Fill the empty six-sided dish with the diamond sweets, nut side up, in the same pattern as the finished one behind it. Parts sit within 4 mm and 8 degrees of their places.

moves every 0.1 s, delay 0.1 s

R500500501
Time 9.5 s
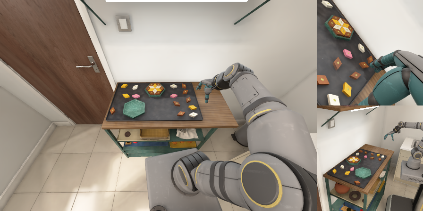C551 R557600351500600500481500598081t513490603i518589604m503590605e546549251

B504498494
B513491479
B524483460
B532477447
B534476445
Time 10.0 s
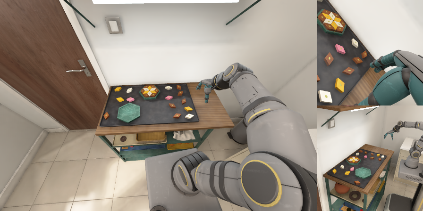C551 R565600353500600500483500599081t513490603i518589604m503590605e551549251

B529480453
B518488471
hold
hold
hold
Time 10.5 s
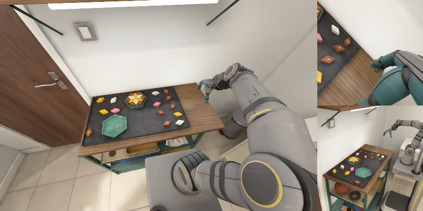C551 R555599350500600500480500598081t513490603i518589604m503590605e544548249

hold
hold
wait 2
R500501501
R500506501e500506500
R500513501e500513500
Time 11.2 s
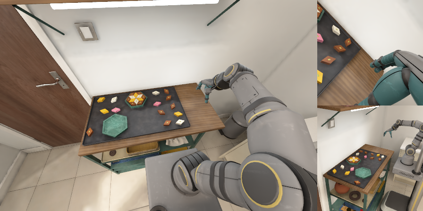C550 R557601351500600500481500598081t513490603i518589604m503590605e545549250

R500522501e500521500
R500529501e500526500
R500534501e500529500
R500535501e500530500
R500533501e500530500
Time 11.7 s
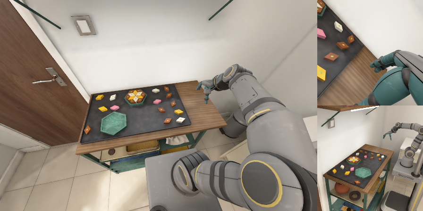C550 R557602349500600500481500598081t513490603i518589604m503590605e546547249

R500531501e500530500
R501530501e500530500
R501530500e500530500
R501529500e500530500
R500528500e500530500
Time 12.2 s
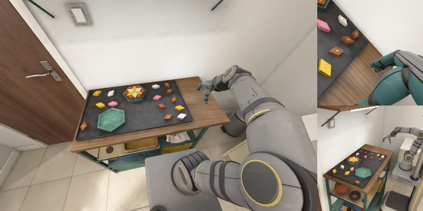C550 R559604353500600500481500598081t513490603i518589604m503590605e547549252

R500529501e500530500
R500529501e500530500
R500529501e500530500
R500528501e500530500
R500525501e500530500
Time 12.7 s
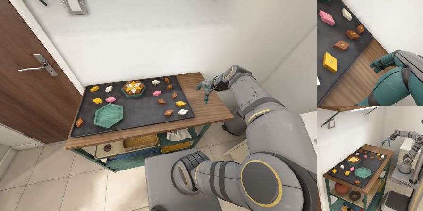C550 R557601352500600500481500598081t513490603i518589604m503590605e546547252

R500519501e500525500
hold
hold
hold
hold
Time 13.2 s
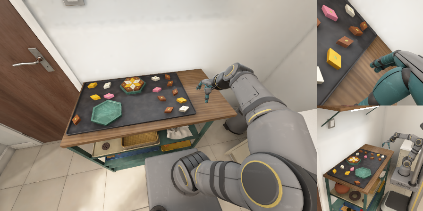C549 R556598354500600500482500598081t513490603i518589604m503590605e544546253

hold
Rm500498500
Ri498500500m500483498
Ri496500500m500460486
Ri495500500m501452466
Rm502464461
Rm502484470
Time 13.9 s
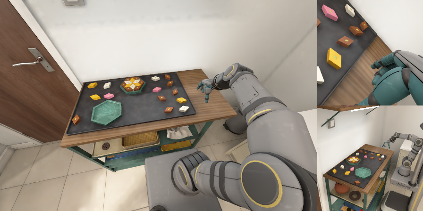C549 R556598354500600500482500598065t513490603i514589604m504545585e544546253

hold
Rm500499495
Rt500501500i500499500
R497502501500498500500t500506501i500493501
R494504500500494500500t500512501i500488501
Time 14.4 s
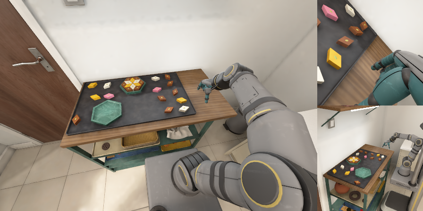C549 R556598354500600500482500598058t513490603i513586605m505537563e544546253

R486509500500488500500t500515501i500490500
R479514499500481500500t500513500
R470520498500474500500t500506500i500494499
R464525497500467500500t500506500i500498500
R462526496500466500500i500496500
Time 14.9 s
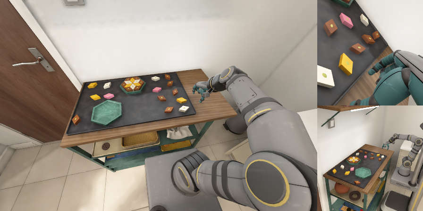C549 R550602353500600500462500593035t513506604i513572606m505537563e546547254

R466524496500468500500t500507500i500496500m500500499
R473518496500475500500t500499500i500501500
R481513497499482500500t500503500i500497500
R488508498500489500500t500499500i500500499
Ri500499500m500500501
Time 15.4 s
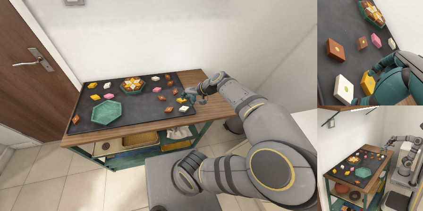C549 R538610352500600500432500573030t513510605i513569606m505537562e550547258

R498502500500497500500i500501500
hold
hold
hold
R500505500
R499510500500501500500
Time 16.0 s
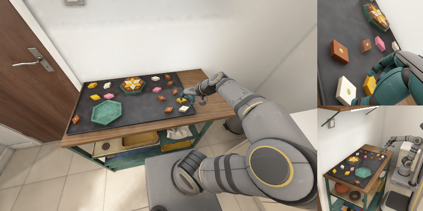C549 R537611351500600500429500571030t513510605i513569606m505537563e551546259

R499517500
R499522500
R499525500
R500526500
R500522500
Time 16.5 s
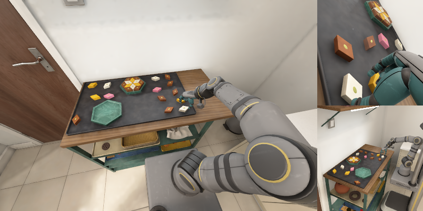C549 R537617351500600500430500571030t513510605i513569606m505537563e550546261

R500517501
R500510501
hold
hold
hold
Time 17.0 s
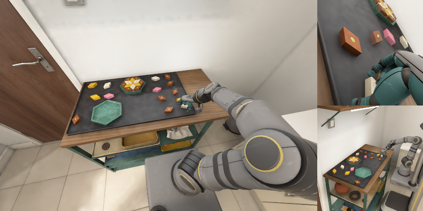C549 R537623351500600500430500571030t513510605i513569606m505537563e550546263

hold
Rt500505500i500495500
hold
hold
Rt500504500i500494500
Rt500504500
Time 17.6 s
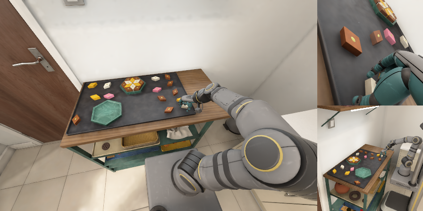C549 R537623351500600500430500571024t513514605i513565606m505537563e550546263

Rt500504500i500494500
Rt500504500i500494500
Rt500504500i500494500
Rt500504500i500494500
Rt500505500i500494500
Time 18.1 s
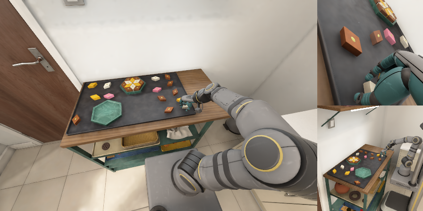C549 R537623351500600500430500571015t513519605i513557606m505537563e550546263

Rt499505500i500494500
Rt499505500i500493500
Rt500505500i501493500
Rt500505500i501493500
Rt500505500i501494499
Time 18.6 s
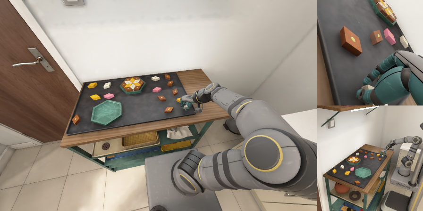C549 R537623351500600500430500571004t513526605i513548606m505537563e550546263

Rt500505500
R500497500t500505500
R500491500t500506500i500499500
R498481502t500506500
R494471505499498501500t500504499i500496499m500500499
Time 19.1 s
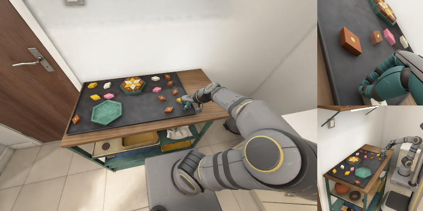C549 R537623351500600500430500571000t513532605i514543605m505537563e550546263

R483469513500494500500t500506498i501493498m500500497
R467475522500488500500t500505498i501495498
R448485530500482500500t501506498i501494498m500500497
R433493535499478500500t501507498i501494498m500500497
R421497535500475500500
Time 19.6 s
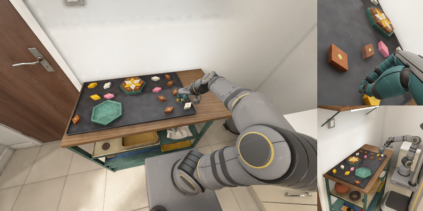C549 R529613356500600500423500564000t512534605i514543605m505537560e547545267

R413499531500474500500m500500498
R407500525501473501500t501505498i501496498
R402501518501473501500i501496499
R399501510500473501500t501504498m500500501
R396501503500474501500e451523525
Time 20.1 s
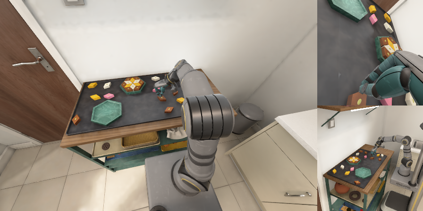C549 R498612367501600500407501536000t512534605i514543605m505537557e521546285

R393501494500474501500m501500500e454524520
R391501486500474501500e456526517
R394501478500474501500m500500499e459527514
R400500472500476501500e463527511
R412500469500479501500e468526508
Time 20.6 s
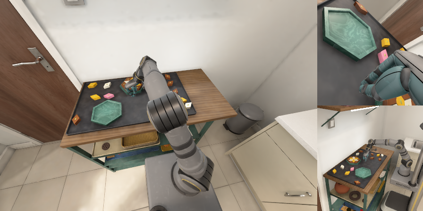C549 R458612366501600500400501502000t513534604i515542605m506537557e504555294

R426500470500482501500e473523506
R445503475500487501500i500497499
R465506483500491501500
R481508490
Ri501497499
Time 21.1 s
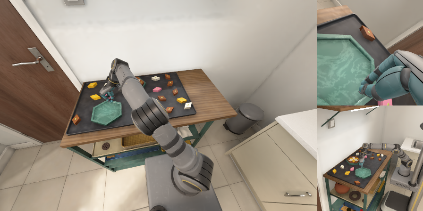C549 R430613356501600500402501479000t513534604i514542605m505537557e494563296

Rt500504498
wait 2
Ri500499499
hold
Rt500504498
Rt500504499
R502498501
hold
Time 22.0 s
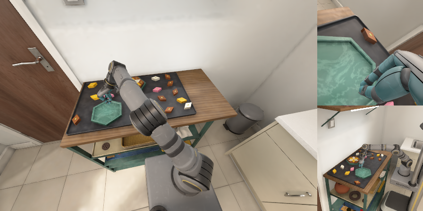C549 R428615354501600500403501477000t512532604i515541605m505537557e493564296

Ri500501500
Rt500504499m500500501
hold
Rt500503498
Rm500500501
hold
R502499501i501501500
R505497503500502500500t500498500i499508502m500500501
R511495506500504500500t500486501i498520503m500500503
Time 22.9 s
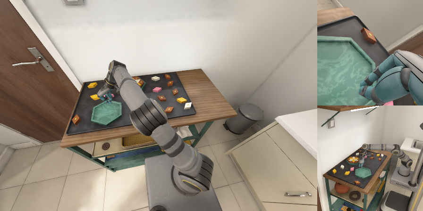C549 R428615355501600500403501477000t512532604i515540605m505537559e493564296

R525495514500509500500t500479500i498528501m500500504
R540497522500515500500i498525500
R559498530500522500500
R575499534500527500500t501496500i500505498e526477490
R590499535500532500500i500500499e531475487
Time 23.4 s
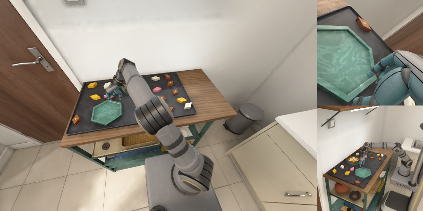C549 R440613361500600500400500494028t512512604i513569606m505537562e497560295

R600500533500535500500e533475485
R606500527500538500500e537475482
R608500520500539500500t500501500i500499500e540476480
R607500512500539500500e544477476
R605500504500539500500e549479473
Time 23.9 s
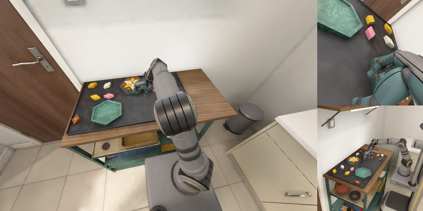C549 R478613372500600500408500539028t513511604i513567605m505537563e510551290

R603499496500539500500
R600501489499540499500
R596502482499540500500e591493459
R591502477499539500500e581502454
R582499474501536500500e558507450
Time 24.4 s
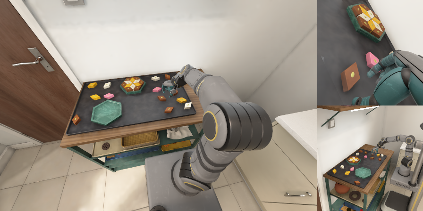C549 R516614369499600499440501580027t513512604i513567606m505537563e534544278

R572496473502534499500e534508449
R559496474501529498500
R547498477501524498500
R532501482500517499500
R520504488500511499500
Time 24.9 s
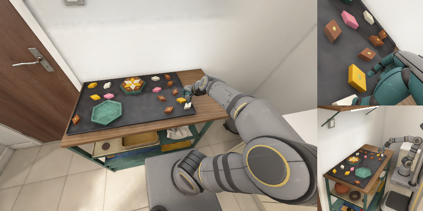C549 R540614359499600500476500597027t513512604i513567606m505537563e550546260

R511505494
R505503498
hold
hold
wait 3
R500501501
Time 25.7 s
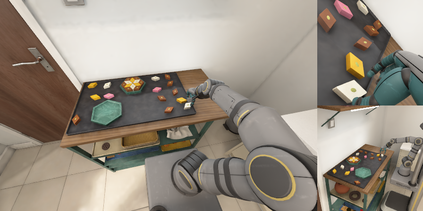C549 R544615357500600500483500598027t513512604i513567606m505537563e549547256

hold
hold
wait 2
R499506501
R499513500
R499519500
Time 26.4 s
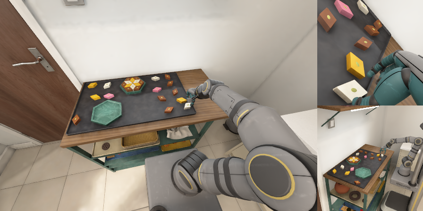C549 R544616357500600500483500598027t513512604i513567606m505537563e549547257

R500520500
R500518500
R500514501
hold
hold
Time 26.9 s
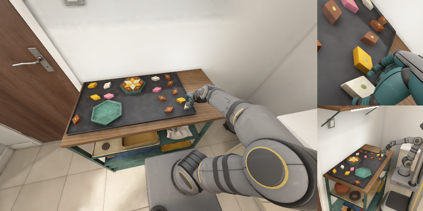C549 R544622357500600500483500598027t513512604i513567606m505537563e549546259

hold
hold
Rt500503501i499497500
Rt500505501i499495500
Rt500505500
Rt500505500i500494500
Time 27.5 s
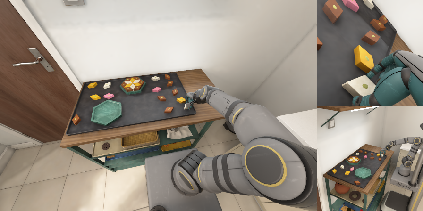C549 R544623357500600500483500598023t513515605i512564606m505537563e549546260

Rt500505500i500494500
Ri500494500
Rt500502499i500497499
Rt500505499i501494499m500500498
Rm500500497
Rt500507499i501493499
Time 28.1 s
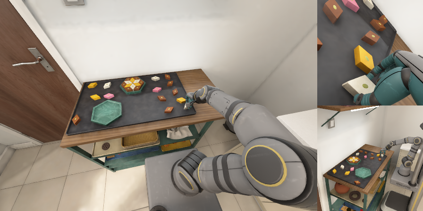C549 R544623357500600500483500598018t513517605i512560605m505537562e549546260

Rm500500497
hold
hold
R501494500m500500497
R500487501
R497476503500499500500
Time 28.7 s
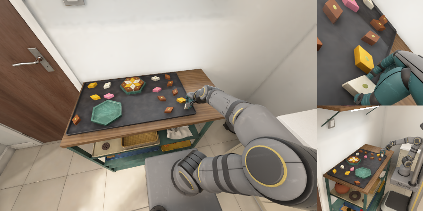C549 R544622357500600500483500598017t512518605i513559606m505537557e549546259

R490469507500498500500
R476472515500495500500
R460480523499492500500
R443489529499490500500
R431495531500488500500
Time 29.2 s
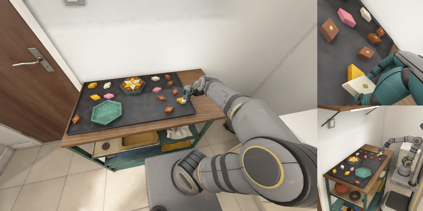C549 R537613361500600500478500597017t512518605i513559606m505537556e547546260

R422498529500488501500
R416500526500487501500
R412500520500487501500
R408500515501487501500t502507499
R405500507501487501500
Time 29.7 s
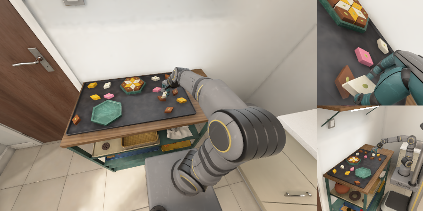C549 R507612371500600499462501593017t512518605i513559606m505537556e536543274

R403500501501486501500
R401500493500486500500
R400500487500486500500
R399500479500487500500
R400500473500487501500e459512506
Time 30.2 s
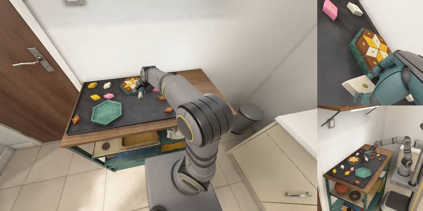C549 R470612371501600500446501584017t514518605i513559606m505537556e522545282

R405500467500488501500t500506499
R413500464500489501500
R426500466500490501500
R441501470500492501500
R460505478500494501500
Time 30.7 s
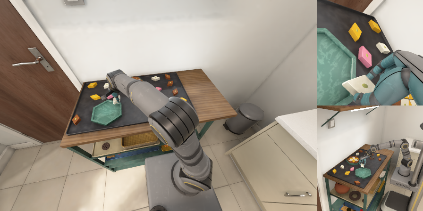C549 R436612359501600500435501576017t514518605i513559606m505537556e508550284

R476507486
R490506493
R496504497
hold
hold
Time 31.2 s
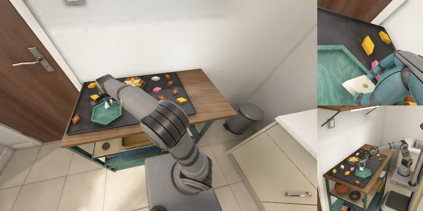C549 R428615354500600500432500573017t514518605i513559606m505537556e503552283

R501500501
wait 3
R502499500
hold
hold
Rt499506499
R501499501
hold
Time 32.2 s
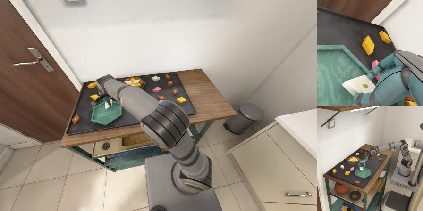C549 R428615354500600500432500573017t514518605i513559606m505537556e503552283

hold
R501504501500499500500
R502509500
R502513500
R502514500500499500500
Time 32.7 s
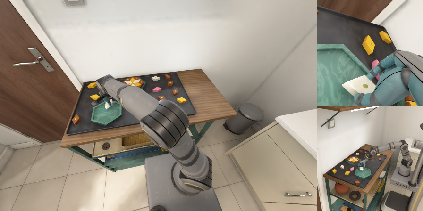C549 R428616354500600500431500573017t513518605i513559606m505537556e503552284

R501512500
R501509501
R501505501
hold
hold
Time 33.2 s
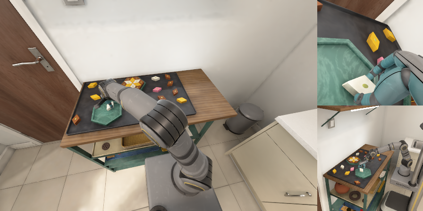C549 R428620354500600500431500572017t513518605i513559606m505537556e502552284

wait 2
Rt500503500i500497500
Rt500499500i500499500
Ri500501500
Rt500498500i500502500
Rt500498500i500503500
Rt500497500i500503500
R501494500t500492500i500508500m500500503
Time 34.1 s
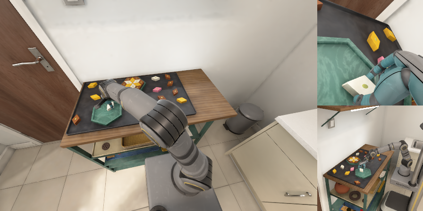C549 R429620354500600500431500572021t512515605i512562606m505537556e502552284

R502488501t500489500i500512500m500500504
R509481506500497500500t500492500m500500505
R519478512500494500500m500500504
R536482521500489500500i500502499
R552489529500485500500
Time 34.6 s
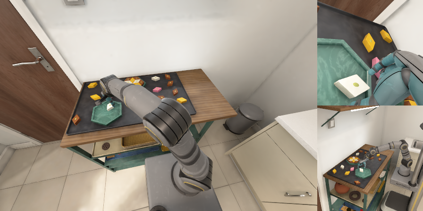C549 R431615356500600500428500570037t512506605i512574606m505536561e505551285

R567495535500481500500m500500501
R577498539500478500500
R583498538500476500500
R587499537500475501500
R588499535500475501500e518505523
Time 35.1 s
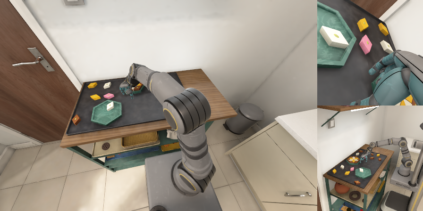C549 R457614369501600499413501550037t512505605i512574605m505536562e515549291

R589499532500475501500
R589499529501475500500
R590499526501475500500
R590500523500475500500
R590500520500475500500
